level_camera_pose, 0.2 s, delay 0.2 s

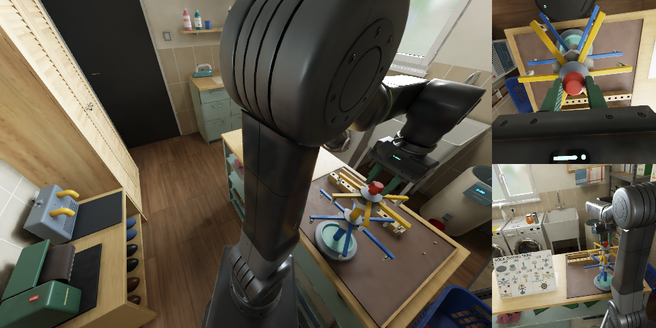R 359 357 302, -3 100 -1, -44 0 90, 34. Base. Camera 712, 0 68 74, 100 0 0
R590589326497600499456500590034 B500500500

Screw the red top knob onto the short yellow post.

R589591325497600499456500590025
